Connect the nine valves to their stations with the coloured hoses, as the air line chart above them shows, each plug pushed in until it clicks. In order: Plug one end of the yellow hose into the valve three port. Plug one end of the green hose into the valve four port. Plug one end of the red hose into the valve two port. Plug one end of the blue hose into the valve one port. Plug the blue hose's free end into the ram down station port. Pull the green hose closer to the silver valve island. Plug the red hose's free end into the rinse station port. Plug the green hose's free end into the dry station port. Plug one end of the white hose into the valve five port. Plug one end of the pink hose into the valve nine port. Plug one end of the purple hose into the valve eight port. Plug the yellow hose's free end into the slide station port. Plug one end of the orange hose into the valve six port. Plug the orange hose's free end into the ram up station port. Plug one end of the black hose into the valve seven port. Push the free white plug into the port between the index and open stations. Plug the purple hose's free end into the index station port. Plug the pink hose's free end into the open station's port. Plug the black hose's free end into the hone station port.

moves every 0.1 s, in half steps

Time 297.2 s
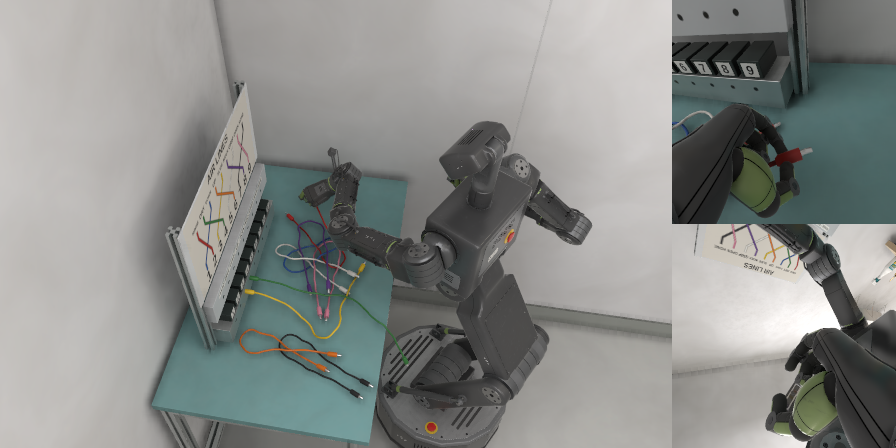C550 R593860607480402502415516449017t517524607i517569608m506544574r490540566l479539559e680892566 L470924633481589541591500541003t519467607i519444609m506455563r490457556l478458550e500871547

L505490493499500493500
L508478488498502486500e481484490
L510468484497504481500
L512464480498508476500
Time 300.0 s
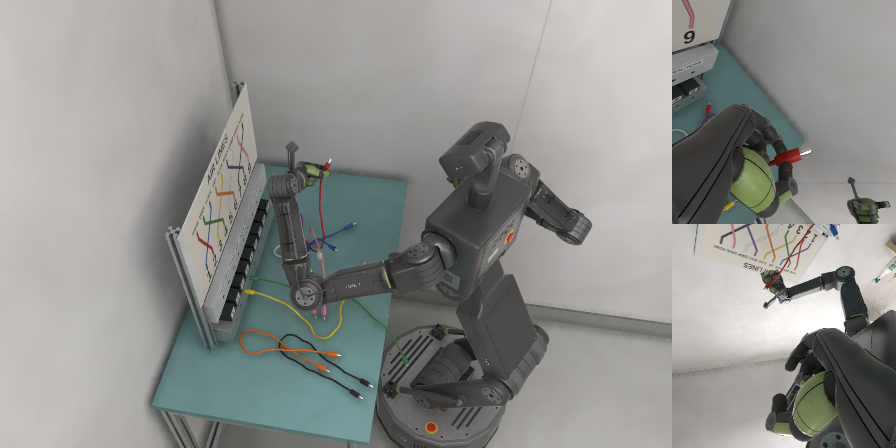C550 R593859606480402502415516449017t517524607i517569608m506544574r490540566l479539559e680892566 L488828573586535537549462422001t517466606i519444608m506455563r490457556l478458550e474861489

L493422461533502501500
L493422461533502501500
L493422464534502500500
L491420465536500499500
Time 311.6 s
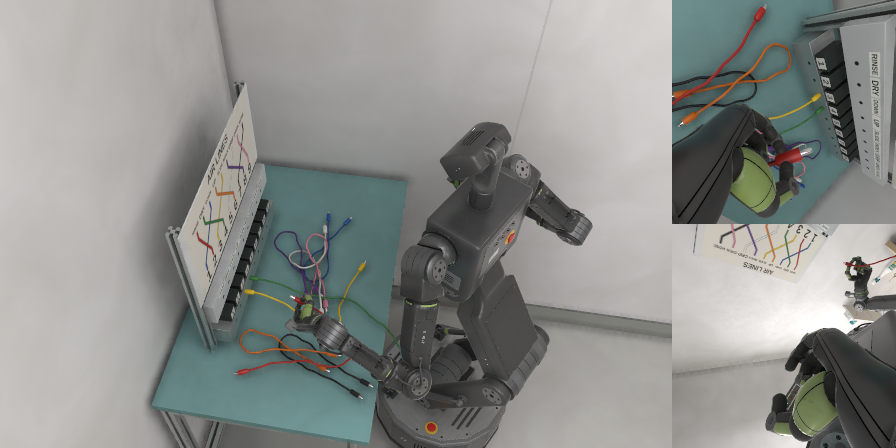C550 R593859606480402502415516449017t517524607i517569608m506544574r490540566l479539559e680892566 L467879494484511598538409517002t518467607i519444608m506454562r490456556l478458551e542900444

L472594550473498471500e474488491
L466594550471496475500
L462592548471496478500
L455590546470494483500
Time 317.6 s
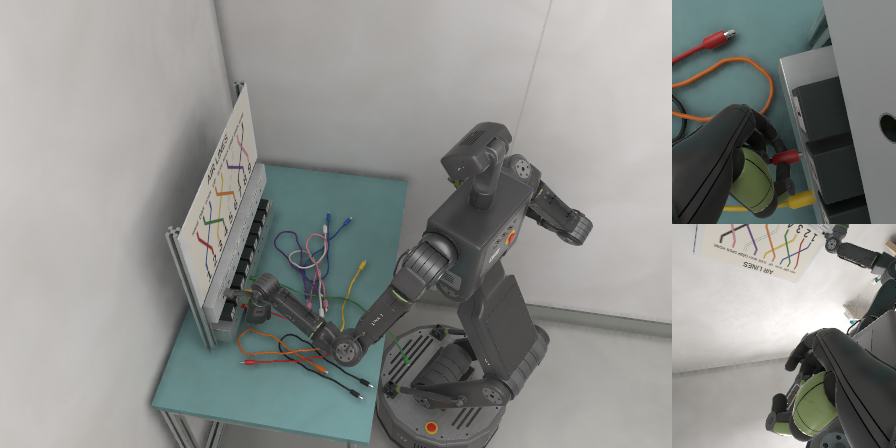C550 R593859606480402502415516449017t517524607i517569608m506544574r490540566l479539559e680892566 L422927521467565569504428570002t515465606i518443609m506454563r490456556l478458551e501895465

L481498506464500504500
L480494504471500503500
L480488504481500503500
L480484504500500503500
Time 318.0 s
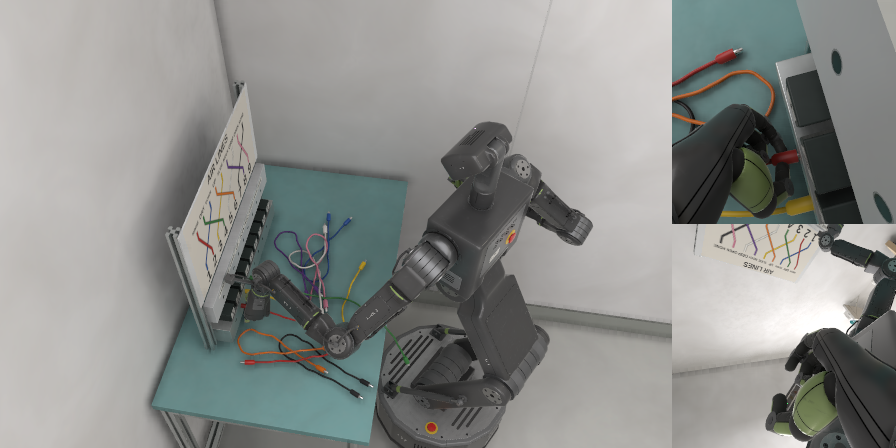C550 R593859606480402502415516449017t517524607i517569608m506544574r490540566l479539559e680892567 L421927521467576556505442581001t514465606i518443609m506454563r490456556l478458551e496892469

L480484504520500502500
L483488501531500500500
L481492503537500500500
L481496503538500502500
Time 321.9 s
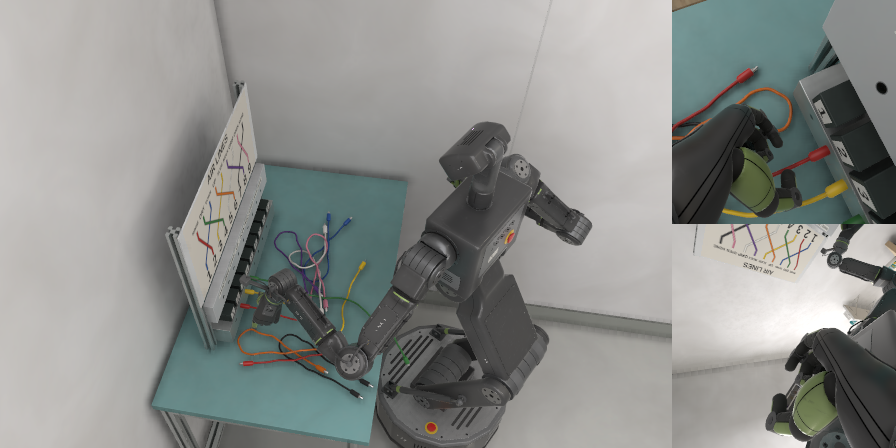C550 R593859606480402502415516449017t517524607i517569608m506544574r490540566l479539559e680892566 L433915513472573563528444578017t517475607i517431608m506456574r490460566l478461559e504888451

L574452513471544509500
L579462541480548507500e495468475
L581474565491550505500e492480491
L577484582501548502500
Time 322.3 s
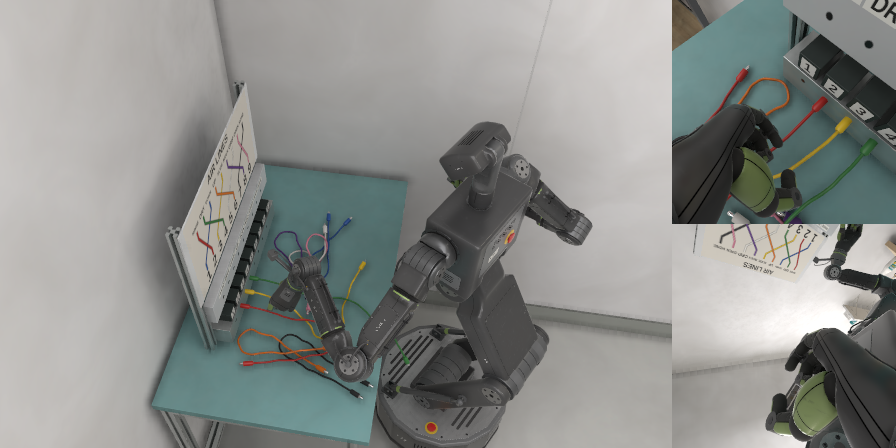C550 R593859606480402502415516449017t517524607i517569608m506544574r490540566l479539559e680892566 L451909522489579560558455569017t517475607i517431608m506456574r490460566l478461559e504882445

L572490591507546499500
L567496601512544498500
L561500606513542497500
L554504607515542496500
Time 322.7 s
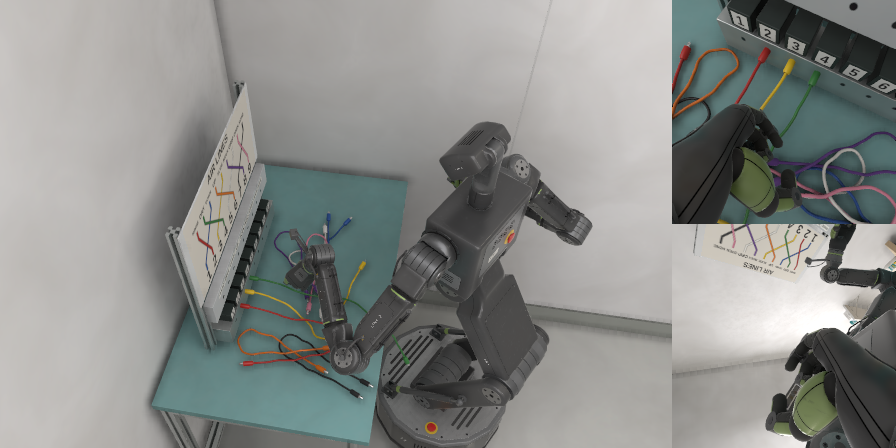C550 R593859606480402502415516449017t517524607i517569608m506544574r490540566l479539559e680892566 L466908544511574567575450543017t517475607i517431608m506456574r490460566l478461559e501887453

L549506608515542496500
L548508609512542498500
L547510607508544501500
L545512606507546502500
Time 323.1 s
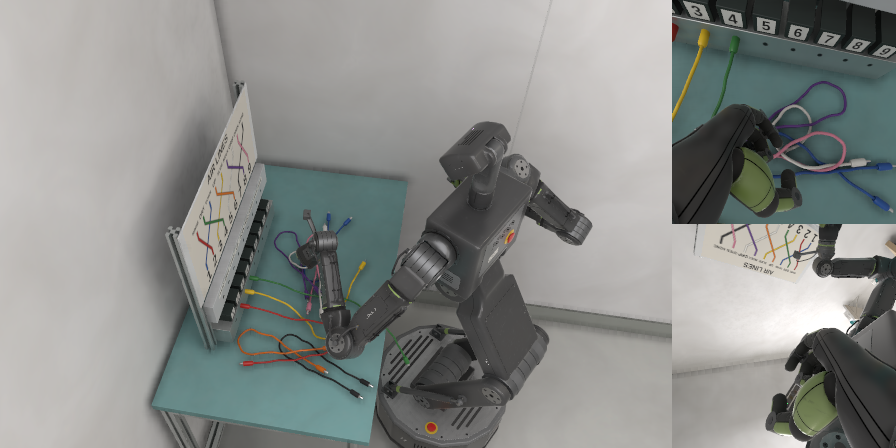C550 R593859606480402502415516449017t517524607i517569608m506544574r490540566l479539559e680892566 L476909564531569566583447516017t517475607i517431608m506456574r490460566l478461559e498894468

L545512606504548505500
L544514602502548509500
L544516599501550510500
L541520594498550513500
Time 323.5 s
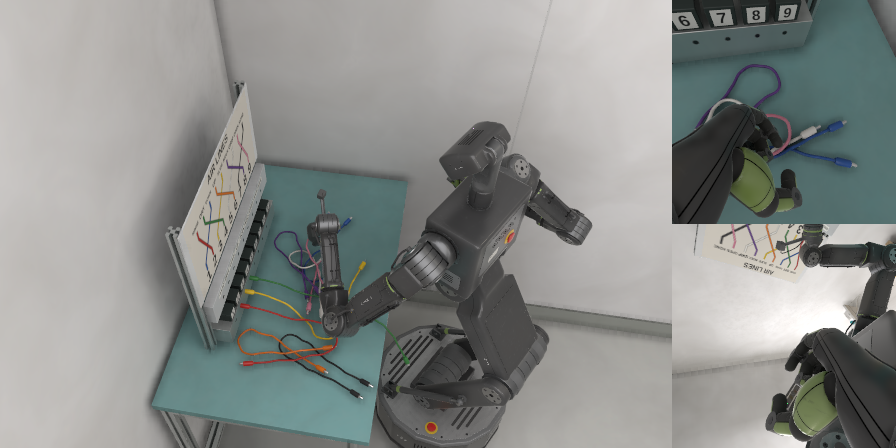C550 R593859606480402502415516449017t517524607i517569608m506544574r490540566l479539559e680892566 L488913589551571549586453479017t517475607i517431608m506456574r490460566l478461559e495897487

L537526587497548515500
L532532572496544514500
L528538560493540514500
L520540546492532512500
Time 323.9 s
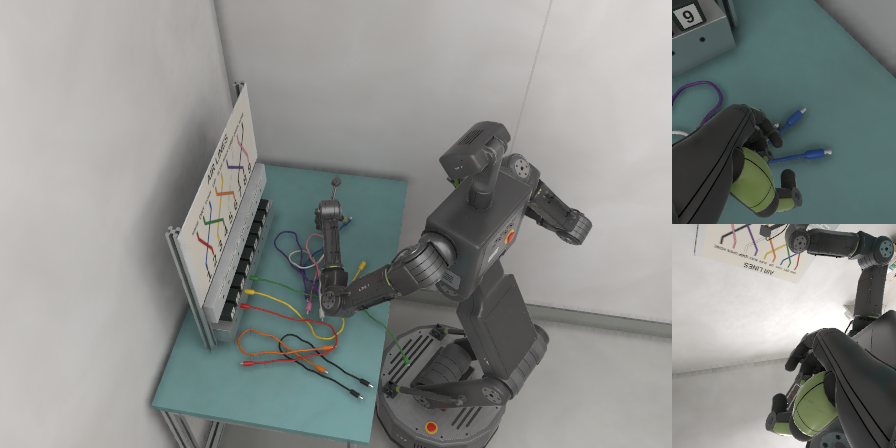C550 R593859606480402502415516449017t517524607i517569608m506544574r490540566l479539559e680892566 L496921604556578528579460454017t517475607i517431608m506456574r490460566l478461559e495896503

L516538534492526512500
L511530525492520509500
L507520518495514507500
L504512507498508504500
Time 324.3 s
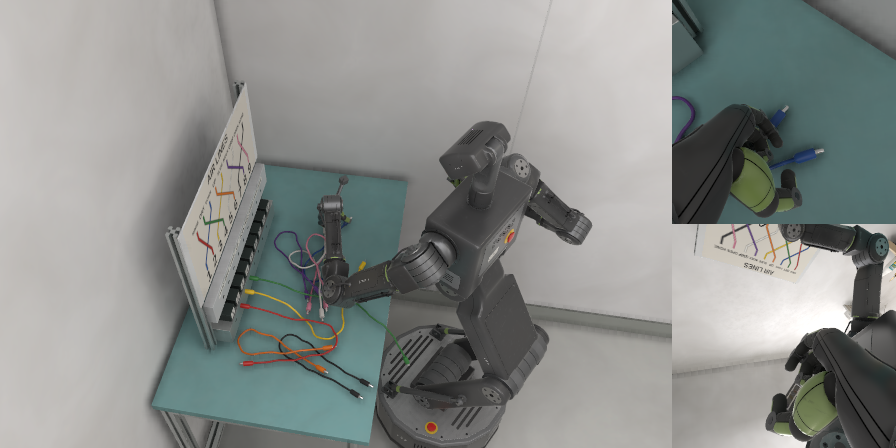C550 R593859607480402502415516449017t517524607i517569608m506544574r490540566l479539559e680892566 L498927609554583516574462445017t517475607i517431608m506456574r490460566l478461559e495895511

hold
hold
hold
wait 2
L500498497e493496495
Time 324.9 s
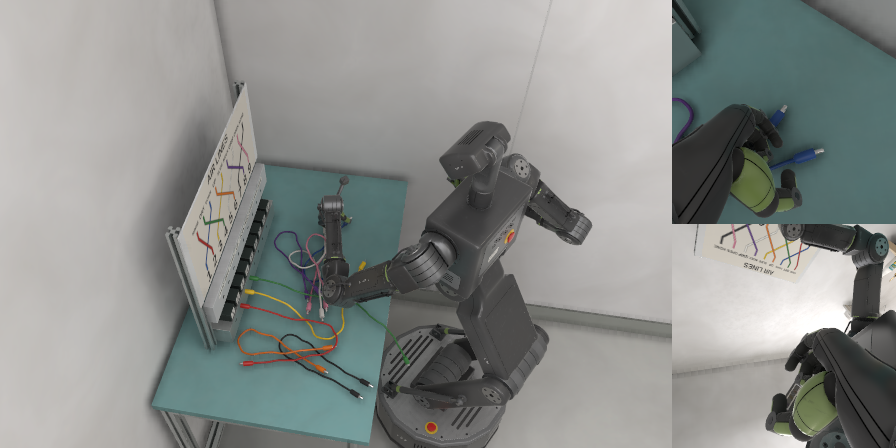C550 R593859606480402502415516449017t517524607i517569608m506544574r490540566l479539559e680892566 L498927609553583516574463444017t517475607i517431608m506456574r490460566l478461559e495895511

L499498496
hold
hold
hold
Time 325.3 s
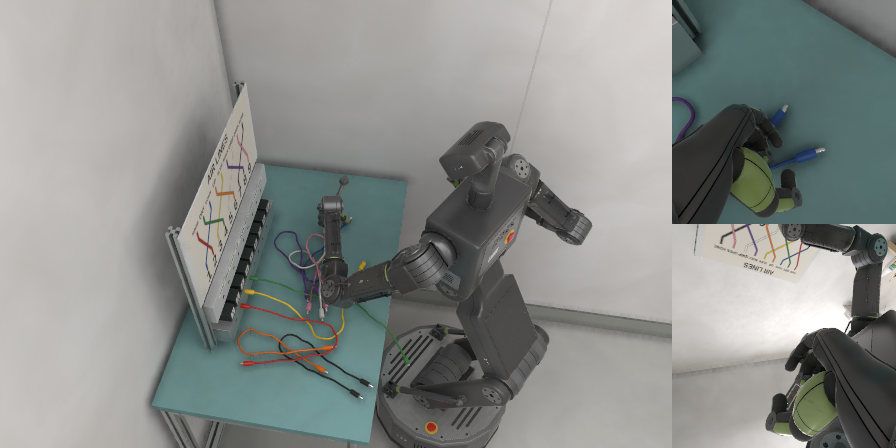C550 R593859606480402502415516449017t517524607i517569608m506544574r490540566l479539559e680892566 L498927608553583516574463445017t517475607i517431608m506456574r490460566l478461559e494894511

L505502503505500506500
L508508506512500514500
L512512508517502520500
L513514512519502526500
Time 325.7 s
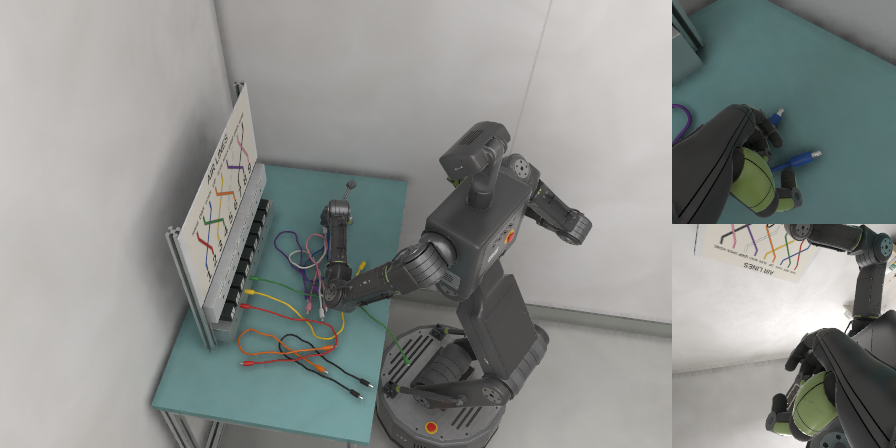C550 R593859606480402502415516449017t517524607i517569608m506544574r490540566l479539559e680892566 L499929610546586522577474442017t517475607i517431608m506456574r490460566l478461559e496897508

L516518513522502529500
L515520511522502526500
L512526508516502518500
L507526505509502511500
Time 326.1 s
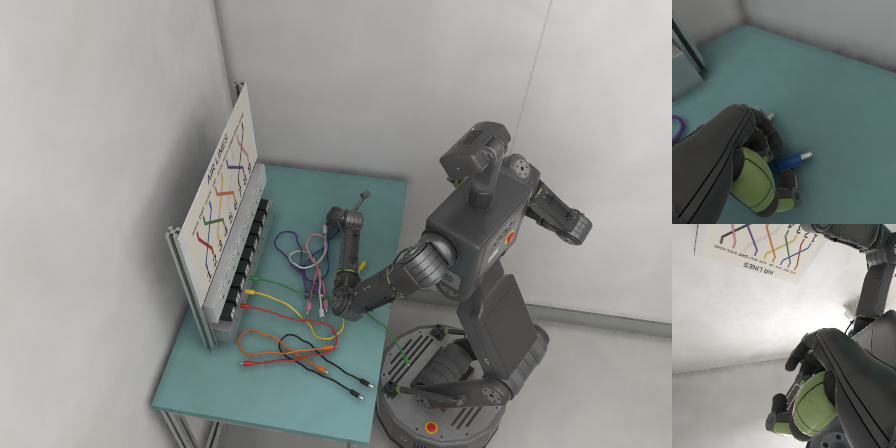C550 R593859606480402502415516449017t517524607i517569608m506544574r490540566l479539559e680892566 L501935613530589534579498438017t517475607i517431608m506456574r490460566l478461559e501902505

L501522502
L500516500501500502500
hold
hold
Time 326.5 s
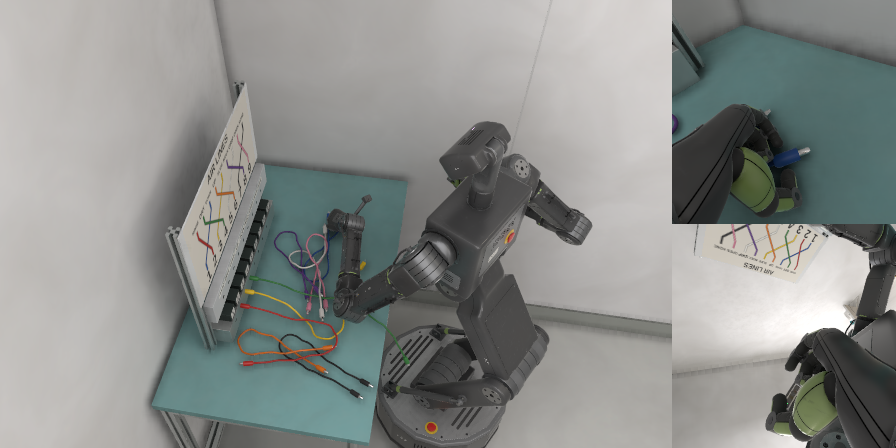C550 R593859606480402502415516449017t517524607i517569608m506544574r490540566l479539559e680892566 L501938614528589535579500438017t517475607i517431608m506456574r490460566l478461559e503903504

L499500498
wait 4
L499502498t500500499
hold
hold
L500502500t500495500i500505500
hold
L499504498
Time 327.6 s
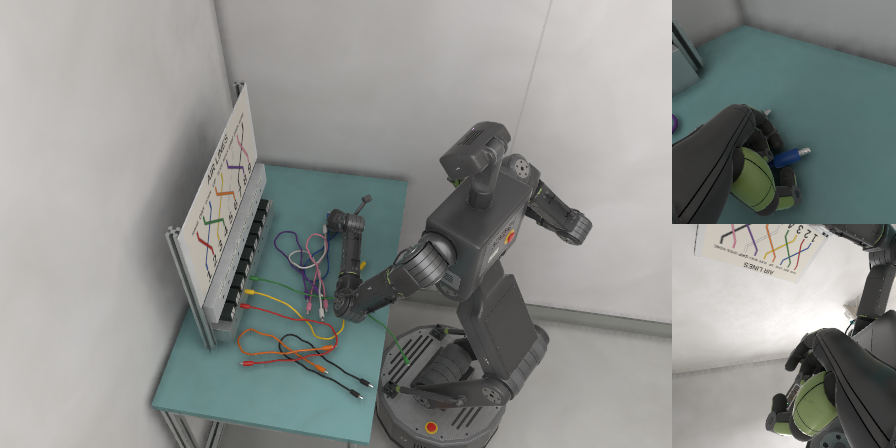C550 R593859606480402502415516449017t517524607i517569608m506544574r490540566l479539559e680892566 L501938614528589536579500438012t518472606i517435607m506456574r490460566l478461559e503903504

Li501505500
hold
Lt500498501i501504501
Lt499497501i500504501
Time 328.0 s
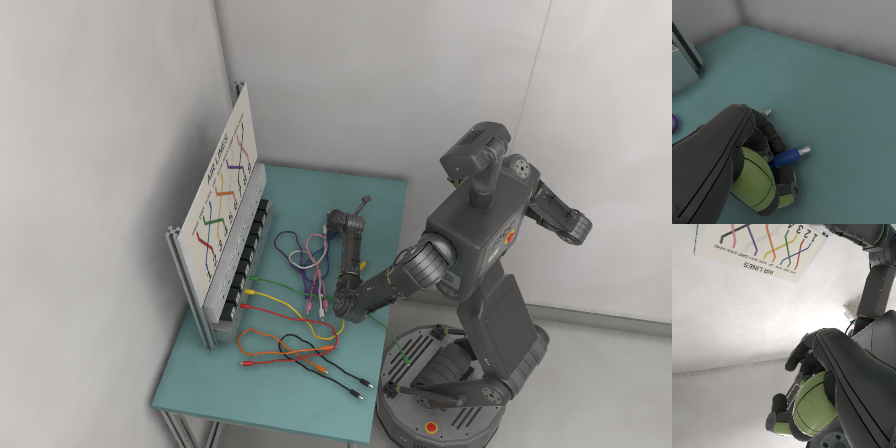C550 R593859606480402502415516449017t517524607i517569608m506544574r490540566l479539559e680892566 L501938614528589536579500438007t518470606i519439607m506456574r490460566l478461559e503903504

Li500504500
L500504500t499496500i500505500
Lt500496498i501505498
Lt501486492i503513491m500500497r500500498l501500498
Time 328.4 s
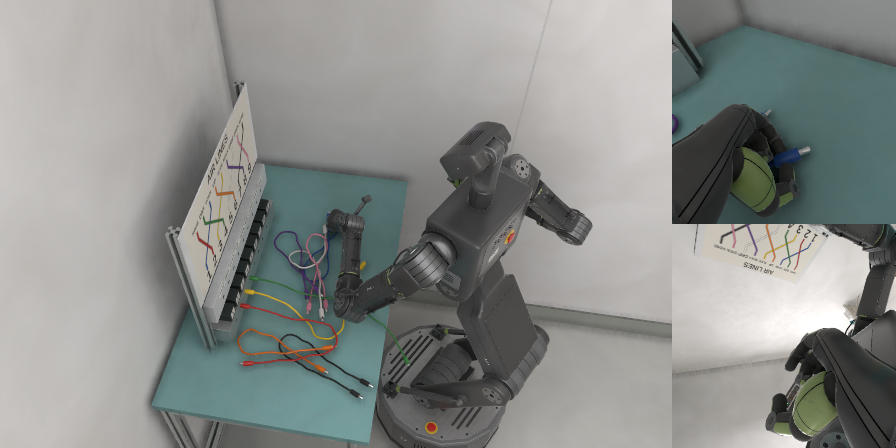C550 R593859606480402502415516449017t517524607i517569608m506544574r490540566l479539559e680892566 L501938614528589536579500438004t518468607i518442608m506456574r490460566l478461559e503903504

Lt503477485i505521484r500500497
L502496499t503475484i505522483m500500497l501500497
L500486497t503475485i505523484m500500497r500500497
L499472498t503477486i505522485m500500497r500500497l500500498
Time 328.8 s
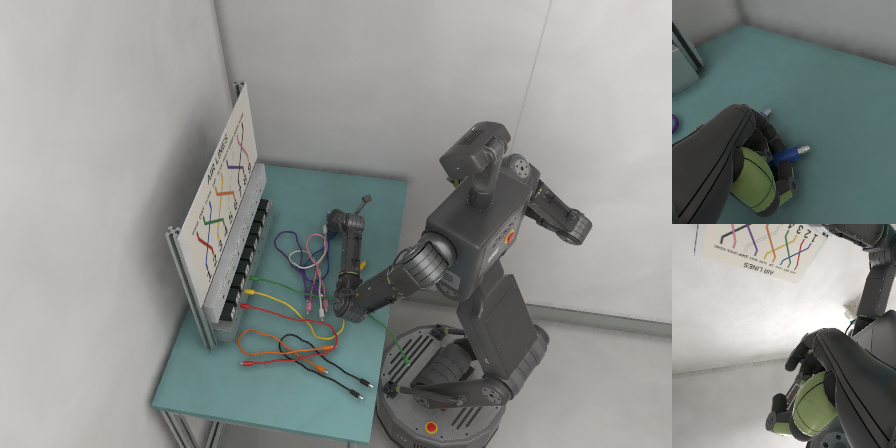C550 R593859606480402502415516449017t517524607i517569608m506544574r490540566l479539559e680892566 L501937613528589535579499438001t518465605i519443607m506456571r490460563l479461556e503903504

L498462501t502481489i504519488m500500497l500500498
L498454501t502485492i503515491m500500497r500500497l500500498
L500452500t501489495i502512494m500500497l500499498e484484506
L500456500m500500497r500499497l500499498
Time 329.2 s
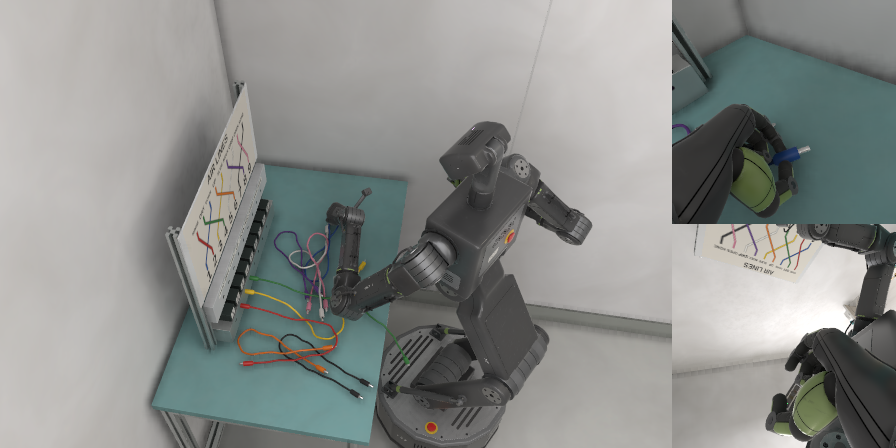C550 R593859606480402502415516449017t517524607i517569608m506544574r490540566l479539559e680892566 L501928614528589536579500438001t518466606i518443608m507456567r491460559l479460554e500901505

L500464500t501489494m500500497l500499498
L499480498
L499492498m500499498r499499498l500499498
hold
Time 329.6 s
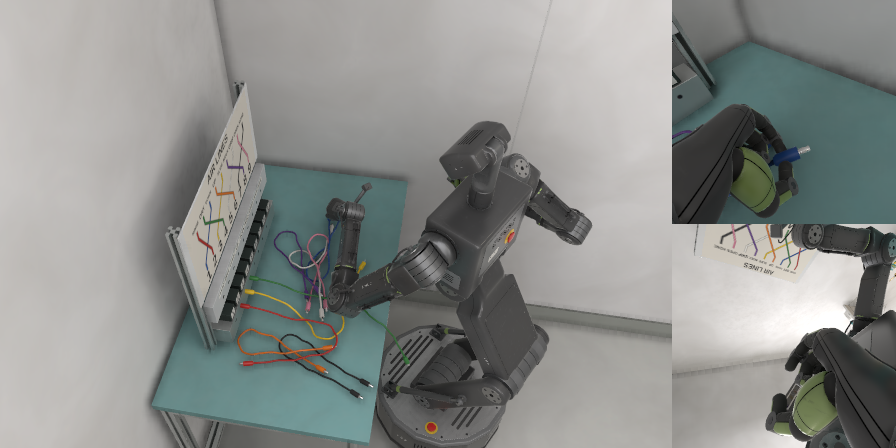C550 R593859606480402502415516449017t517524607i517569608m506544574r490540566l479539559e680892566 L501924614528589535579500438002t518466606i518443608m507456564r490459557l478459552e499899506

hold
Lr500498499
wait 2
L501486502504500499500
L501472504507500496500
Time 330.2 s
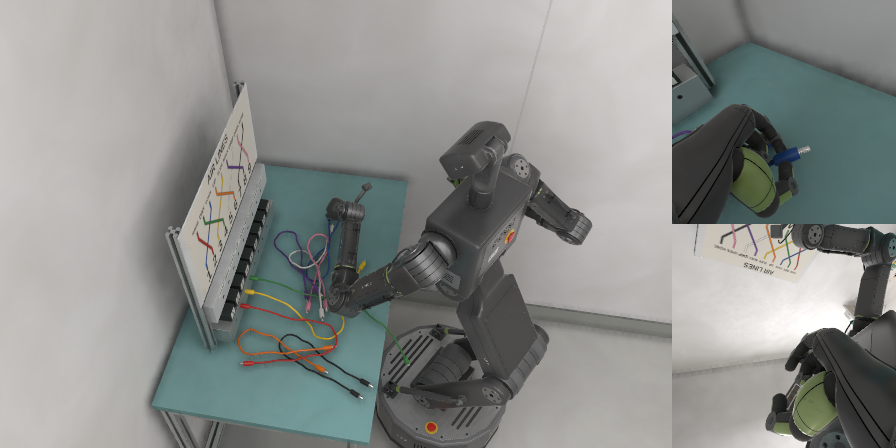C550 R593859606480402502415516449017t517524607i517569608m506544574r490540566l479539559e680892566 L501923614529589537579500438002t518466606i518443608m507455563r490457555l478458550e499899506

L502462506510502494500
L502454509512504492500
L505442512515504493500
L504432515519504492500
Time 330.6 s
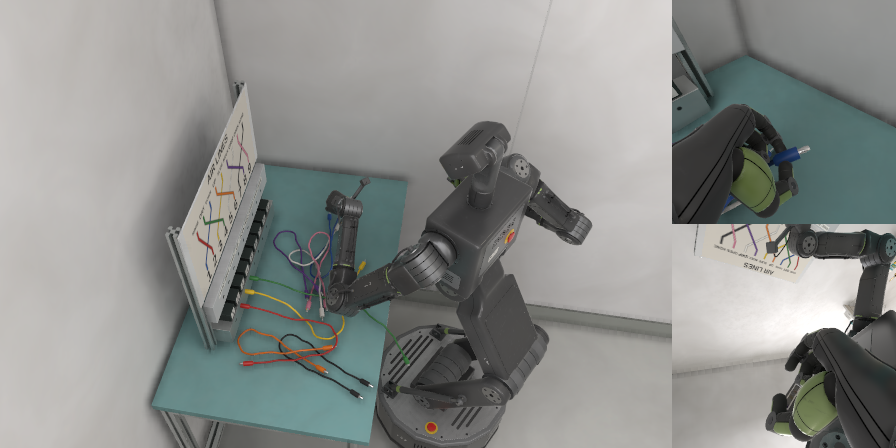C550 R593859606480402502415516449017t517524607i517569608m506544574r490540566l479539559e680892566 L502912616534583544577502437002t518466606i518443608m507455563r490457555l478458550e498898506

L506424513521506490500e486486502
L505416512522508489500
L502410509524508488500
L501410507524506488500
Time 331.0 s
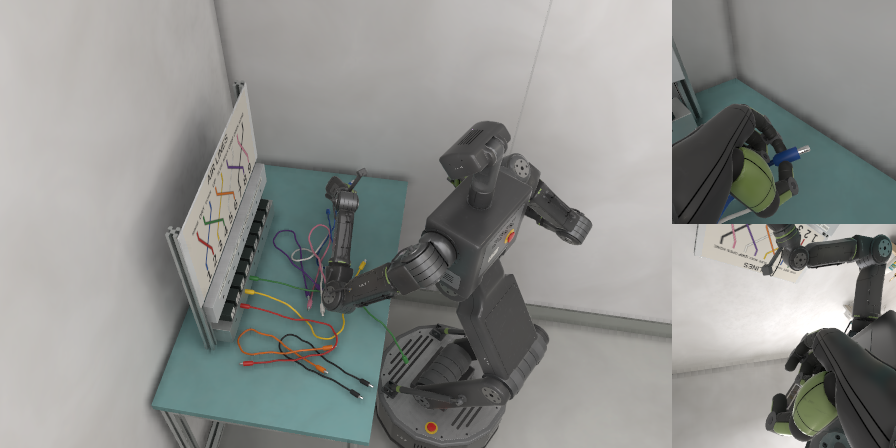C550 R593859606480402502415516449017t517524607i517569608m506544574r490540566l479539559e680892566 L504897619541574553575506434002t518466606i518442608m507455563r490457555l478458550e495895507

L498406504525506489500
L498408501523506491500
L497408500523506491500
L497408497523506491500
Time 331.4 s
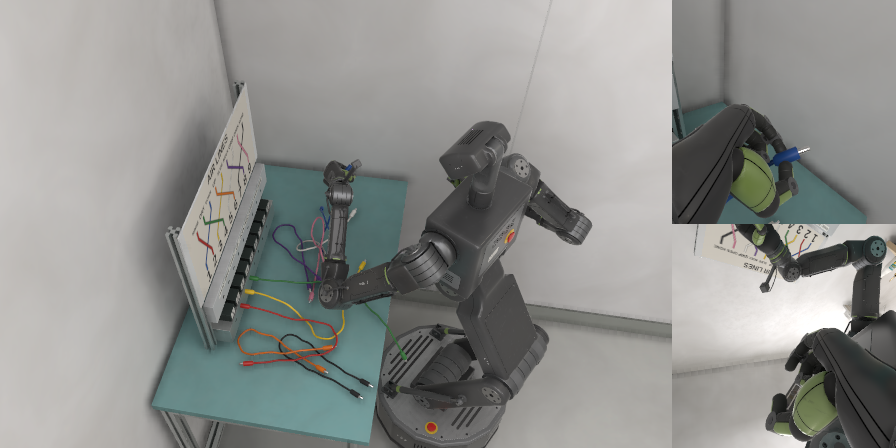C550 R593859606480402502415516449017t517524607i517569608m506544574r490540566l479539559e680892566 L504874620550558564572513432002t518466606i518442608m507455563r490457555l478458550e492892508

L496408493522504492500
L495408491522504492500e484480506
L494408490523506491500e484480506
L492408488523504491500t501486492i503515490e487482506
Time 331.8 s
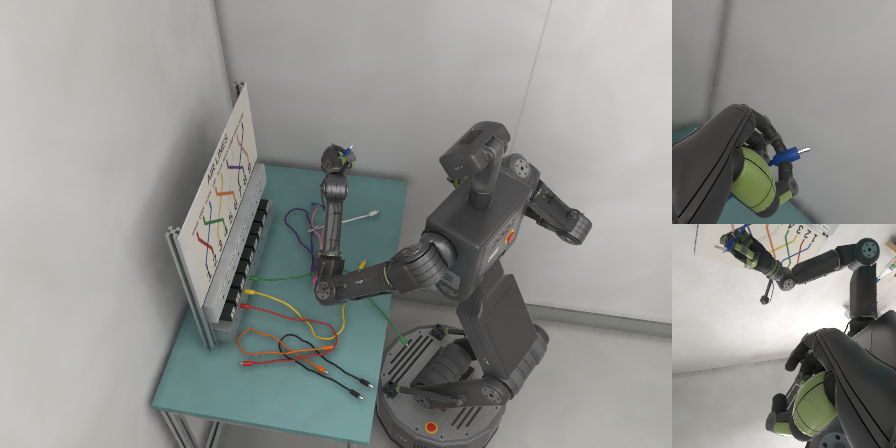C550 R593859606480402502415516449017t517524607i517569608m506544574r490540566l479539559e680892566 L503856619555545570571519432002t518466606i518442608m507455563r490457555l478458550e489889509

L490408485523504491500t502483491i504517489
L490408482523504493500t502481489i504519487
L488410479522504492500t503479487i505521485
L488410476522504492500t503477485i505523483
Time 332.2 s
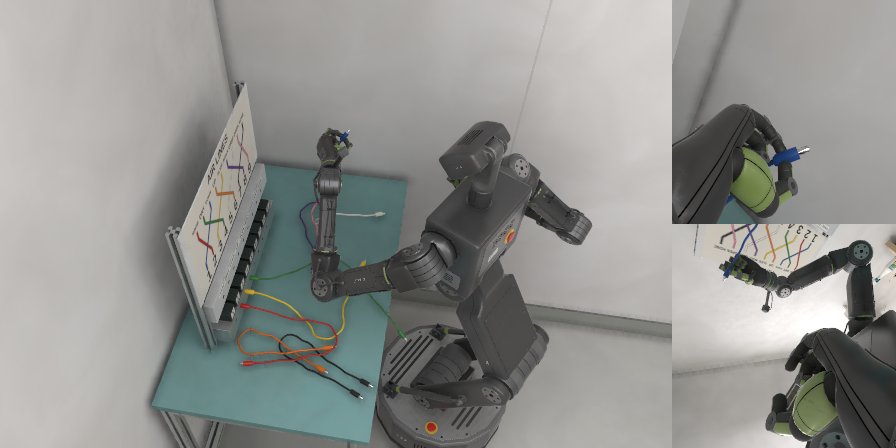C550 R593859606480402502415516449017t517524607i517569608m506544574r490540566l479539559e680892566 L501833615560527575570526434002t517466606i518443608m507455563r490457555l478458550e487885511

L485412473522504492500t504476484i506523482
L485414470522504492500
L484416469522502492500
L482414466522502492500
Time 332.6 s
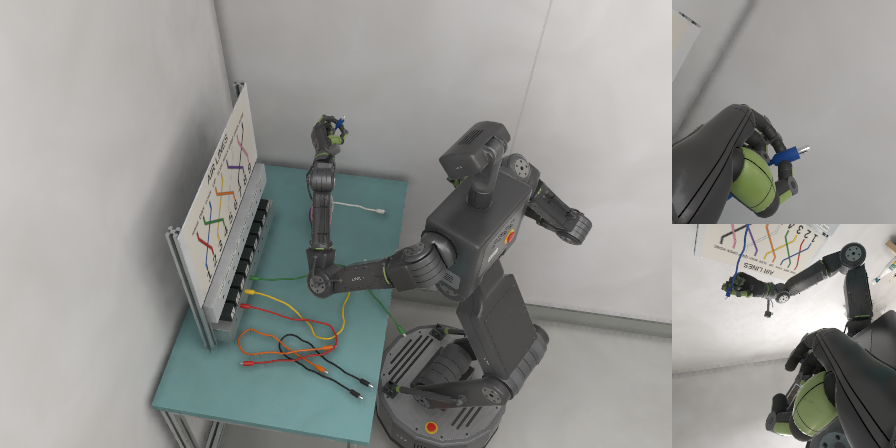C550 R593859606480402502415516449017t517524607i517569608m506544574r490540566l479539559e680892566 L497814609564510577570533437001t518465606i518443607m507455563r490457555l478458550e485881512

L482416463521504490500
L482418463521504490500
L480418462522502492500
L480418462522502492500
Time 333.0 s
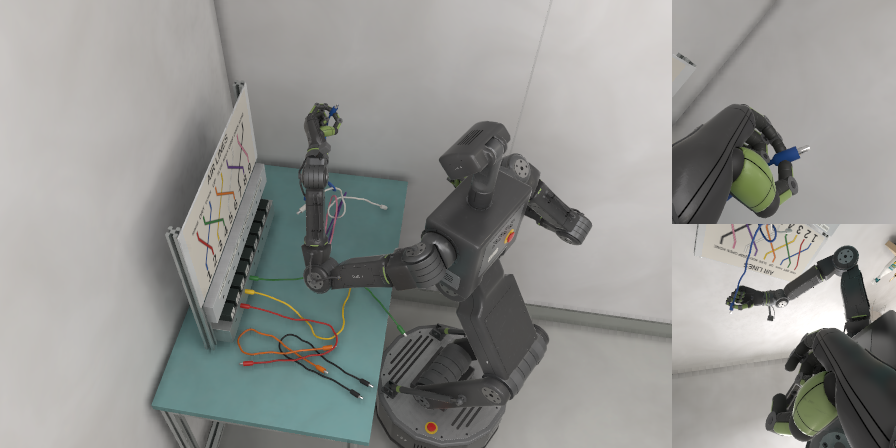C550 R593859606480402502415516449017t517524607i517569608m506544574r490540566l479539559e680892566 L494798602566496575571537440001t518465606i518443607m507455563r490457555l478458550e482876514

L480418462521504490500
L483422462519506489500
L484432466518506490500
L485438470516504491500
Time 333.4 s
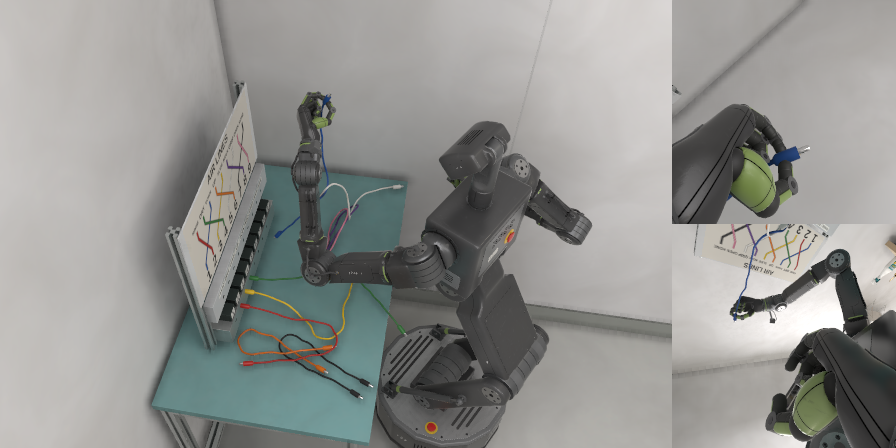C550 R593859606480402502415516449017t517524607i517569608m506544574r490540566l479539559e680892566 L489779593567478571572540444001t518465606i518443607m507455563r490457555l478458550e481871517

L488446473515504493500
L492456478513504494500
L493464482510502494500
L494474487507502496500
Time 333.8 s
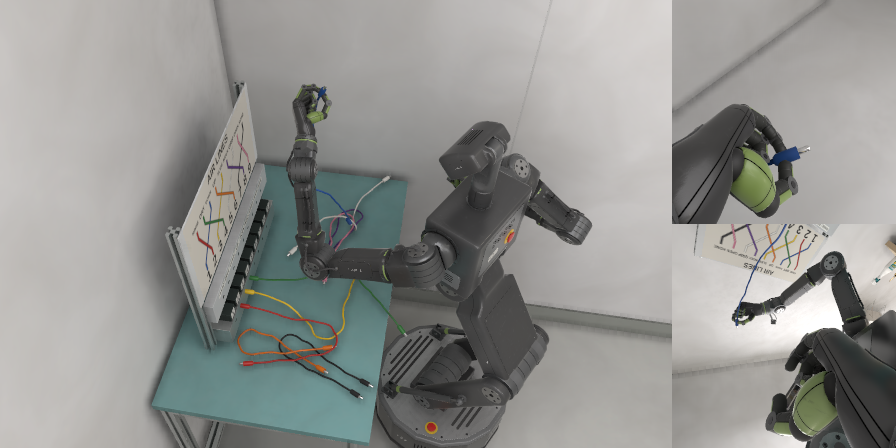C550 R593859606480402502415516449017t517524607i517569608m506544574r490540566l479539559e680892566 L487769588568468566573542446001t518465606i518443607m507455563r490457555l478458550e480867519

L498484491
Lt502480487i505521485m500499499
Lt502484491i504517489m500499498r499499499l500499499
Lt501488494i503514492
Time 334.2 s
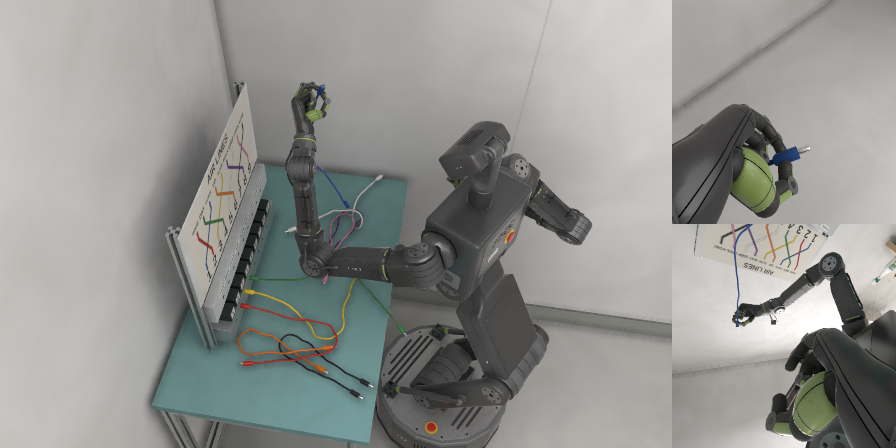C550 R593859606480402502415516449017t517524607i517569608m506544574r490540566l479539559e680892566 L486767587568467565572543446002t518465606i518443608m507454562r490457555l478458550e480866520

Lt501490495i503512493
Lm500500501
hold
L502498499t501489494r500501501l500501501
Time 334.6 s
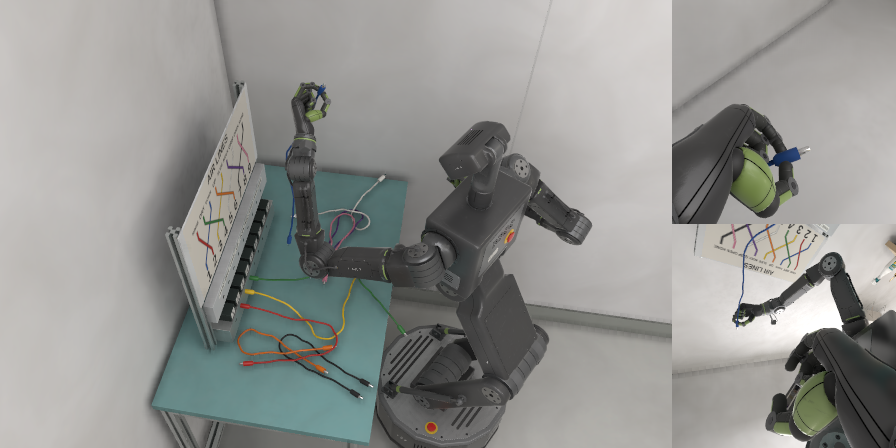C550 R593859606480402502415516449017t517524607i517569608m506544574r490540566l479539559e680892566 L486767587568467565573543446003t518466606i518443608m507454562r489456555l478457550e480867520

hold
hold
hold
hold
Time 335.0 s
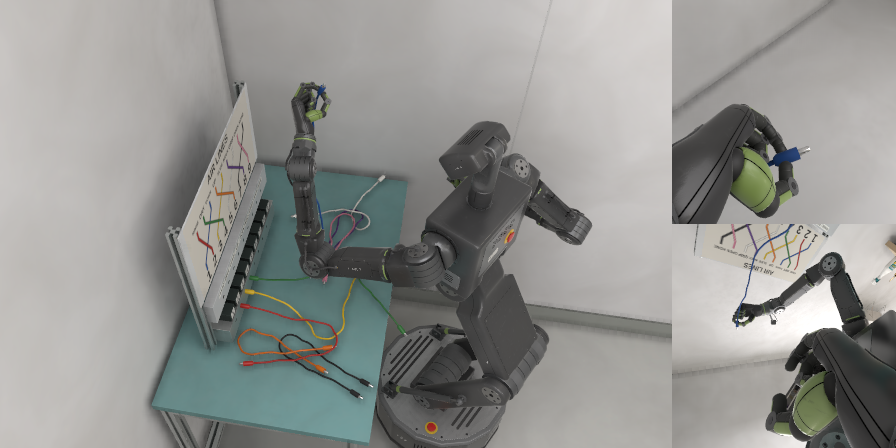C550 R593859606480402502415516449017t517524607i517569608m506544574r490540566l479539559e680892566 L486767587568467565573543446003t518466606i518443608m507454562r489457556l477458551e480867520

hold
hold
L502498499
hold
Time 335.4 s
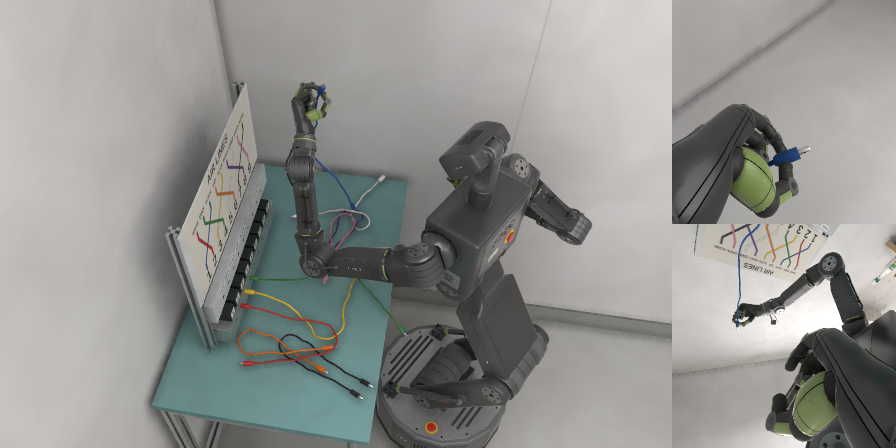C550 R593859606480402502415516449017t517524607i517569608m506544574r490540566l479539559e680892566 L486767587568467565573543446003t518466606i518443608m507454562r489457556l477458551e480867520

hold
hold
hold
hold
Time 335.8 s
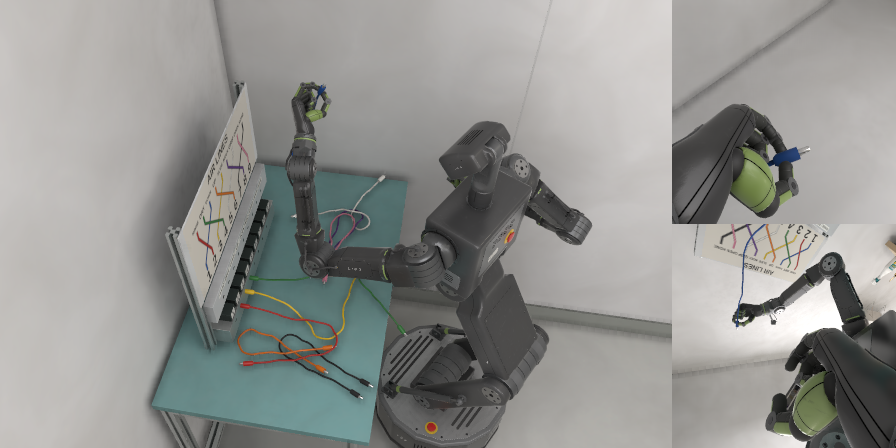C550 R593859606480402502415516449017t517524607i517569608m506544574r490540566l479539559e680892566 L486767587568467565573543446003t518466606i518443608m507454562r489457556l477458551e480867520

hold
hold
hold
hold
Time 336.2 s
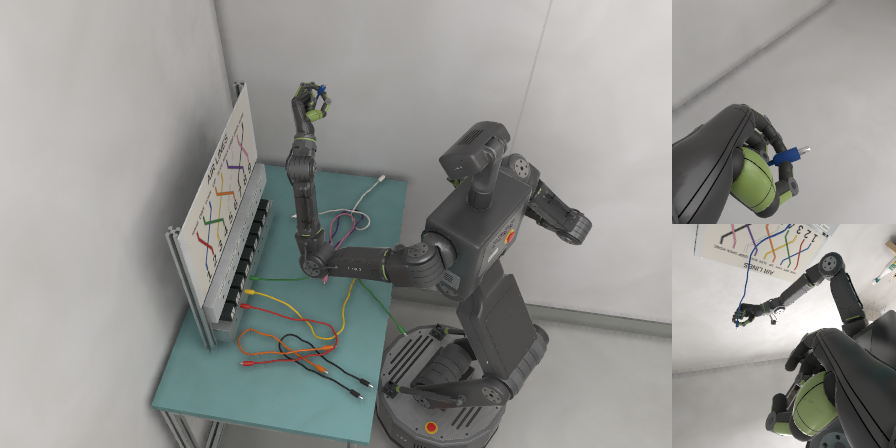C550 R593859606480402502415516449017t517524607i517569608m506544574r490540566l479539559e680892566 L486767587568467565573543446003t518466606i518443608m507454562r489457556l477458551e480867520

hold
hold
hold
hold
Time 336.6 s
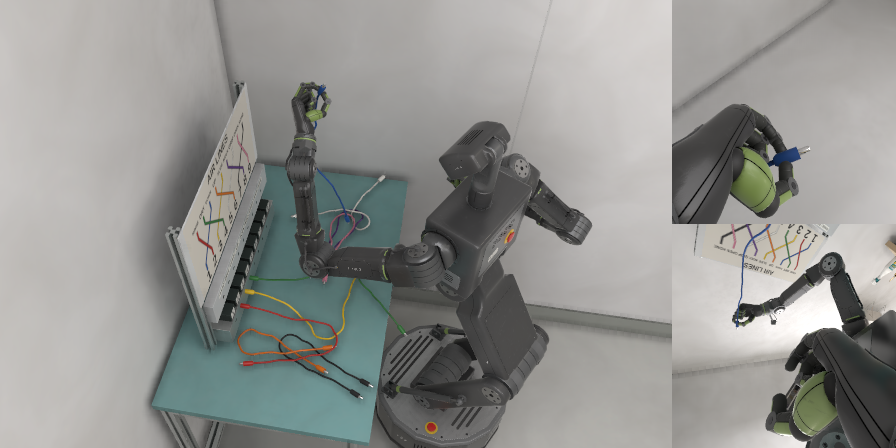C550 R593859606480402502415516449017t517524607i517569608m506544574r490540566l479539559e680892566 L486767587568467565573543446003t518466606i518443608m507454562r489457556l477458551e480867520

hold
hold
hold
hold
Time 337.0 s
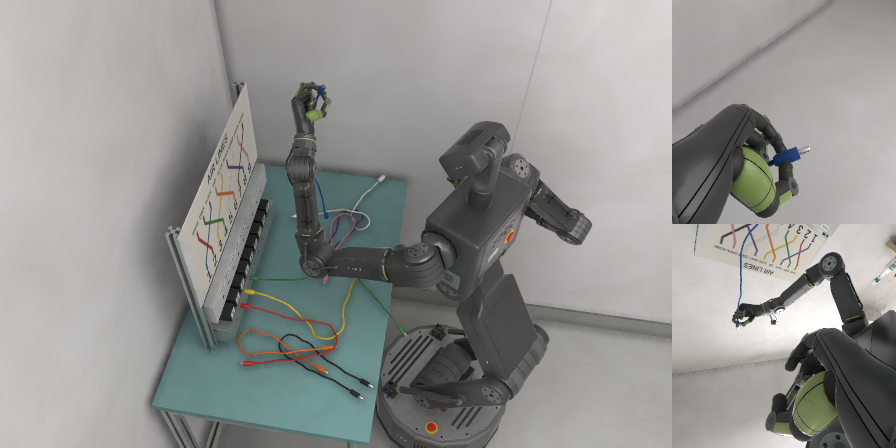C550 R593859606480402502415516449017t517524607i517569608m506544574r490540566l479539559e680892566 L486767587568467565573543446003t518466606i518443608m507454562r489457556l477458551e480867520

hold
hold
hold
hold
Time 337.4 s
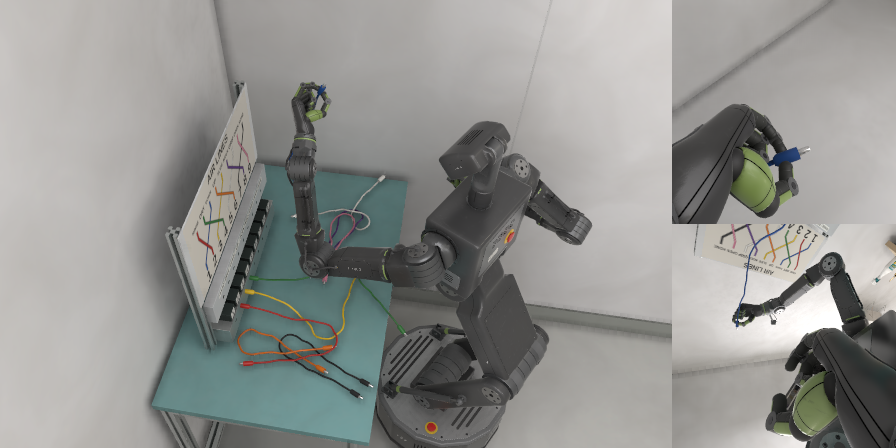C550 R593859606480402502415516449017t517524607i517569608m506544574r490540566l479539559e680892566 L486767587568467565573543446003t518466606i518443608m507454562r489457556l477458551e480867520

hold
hold
hold
hold
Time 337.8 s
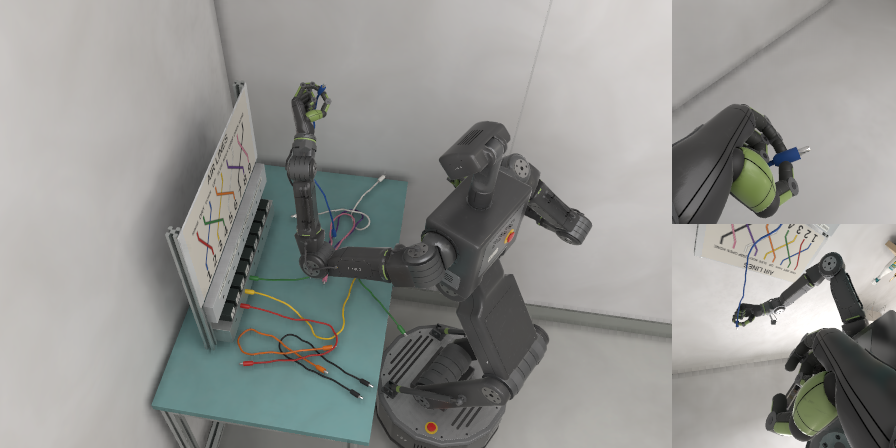C550 R593859606480402502415516449017t517524607i517569608m506544574r490540566l479539559e680892566 L486767587568467565573543446003t518466606i518443608m507454562r489457556l477458551e480867520

hold
hold
hold
hold
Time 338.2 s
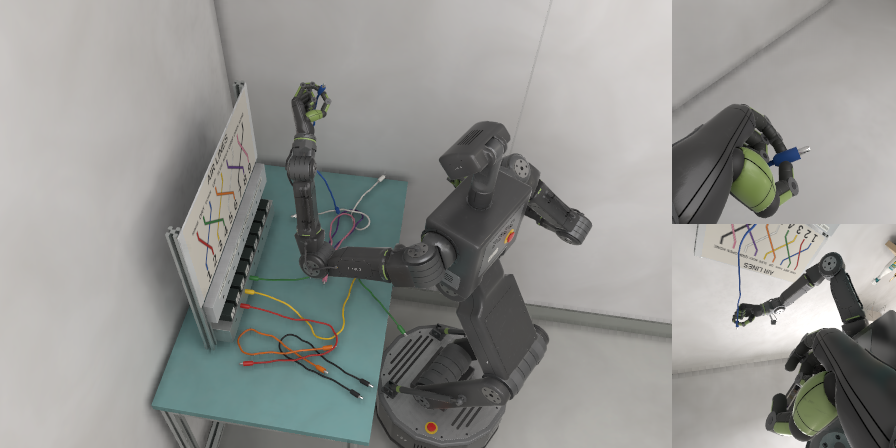C550 R593859606480402502415516449017t517524607i517569608m506544574r490540566l479539559e680892566 L486767587568467565573543446003t518466606i518443608m507454562r489457556l477458551e480867520

hold
hold
L492504488504494502500
L482512476507488502500
